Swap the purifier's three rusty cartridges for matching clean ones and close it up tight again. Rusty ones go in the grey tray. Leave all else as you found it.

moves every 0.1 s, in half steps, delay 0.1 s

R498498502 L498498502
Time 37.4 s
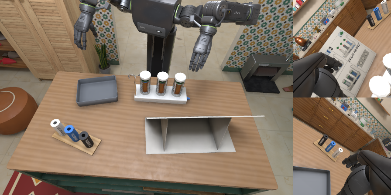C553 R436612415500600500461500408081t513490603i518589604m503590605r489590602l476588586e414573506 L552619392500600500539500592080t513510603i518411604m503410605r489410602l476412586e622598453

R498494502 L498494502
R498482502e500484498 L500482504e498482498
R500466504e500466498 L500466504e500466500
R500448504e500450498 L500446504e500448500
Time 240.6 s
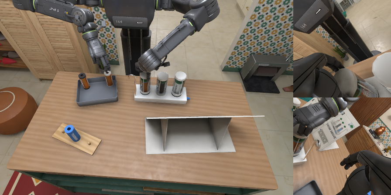C553 R451629397500600500552500415074t513496605i520582606m506582606r492534555l482533550e369578445 L500648399501600501531500405056t513495605i520427605m505427605r492466555l482467550e555573418

Lt500501499i500498500m500498500r500500501
Lt500499500i500502500m500502500r500500501l500500501
Lt501484499i500510500m500510499r500499498l500499499
Lt501472496i499516498m500516497r500500497l501500498
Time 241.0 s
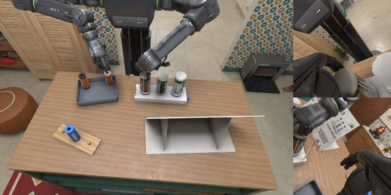C553 R451629397500600500552500415074t513496605i520582606m506582606r492534555l482533550e369578445 L500648399501600501531500405052t513494605i520429606m505429605r492466555l482467550e555573418

Lt502469495i499516498m500516497l501500498
L500500502500498500500t502468493i499517497m500517496r500500498l501500498
Lt502468493r500500498l500500498
L500498502500494500500i498517497r500500498l500500498
L502498502500474500500r500500498l500500498e528518504
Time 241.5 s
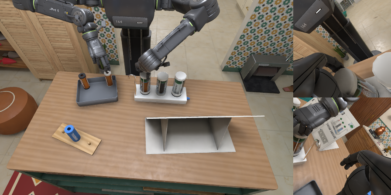C553 R451629397500600500552500415074t513496605i520582606m506582606r492534555l482533550e369578445 L500649399501600501531500405049t513493605i521431605m505430605r492466552l483467547e556573418

L502498502500446500500e557528514
L502498502500412500500r500500498l500500498e590544528
L502496502500388500500e609554543
L502496502498372500500
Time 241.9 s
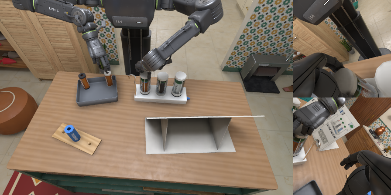C553 R451629397500600500552500415074t513496605i520582606m506582606r492534555l482533550e369578445 L500649399501600501560500420049t512493605i521431605m505430605r492466550l482467545e568579421

L502496502498366500500t503468493r500499498l500499499
L502496502498364502500e574488561
L502496500498366502500e562478558
L502494500498378502500
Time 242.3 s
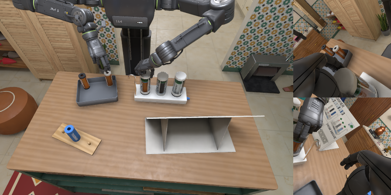C553 R451629397500600500552500415074t513496605i520582606m506582606r492534555l482533550e369578445 L500648399502600501598498483049t512492605i521430605m505430605r492466548l482466543e581579431

L502494502498390502500t504470493i497519497m500518495r499499499l500499499e512446531
L504494504500398502500e503460520
L502494506500400502500
L502494504500396502500
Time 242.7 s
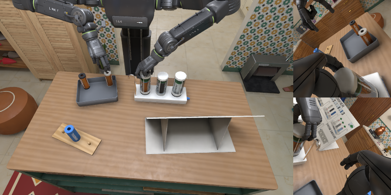C553 R451629397500600500552500415074t513496605i520582606m506582606r492534555l482533550e369578445 L500648399501600501590499545049t514492605i520430605m505429605r491465547l482465543e583573435

L502492504498386500500
L502492502496376500500
L502490502496368500500t501470494m500519496r500499500e434502442
L500490504496366500500e394464435
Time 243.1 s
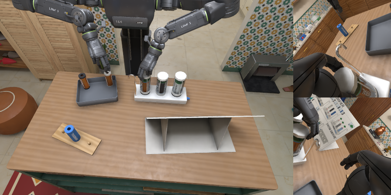C553 R451629397500600500552500415074t513496605i520582606m506582606r492534555l482533550e369578445 L500648399499600502545499589049t515491605i520429605m505429605r491465547l482465542e579576430

L500490504496372498500e368430440
L500492504498386496500e357412457
L502496502498416496500t500468493i499517498m501516496e386430475
L502496500498450496500
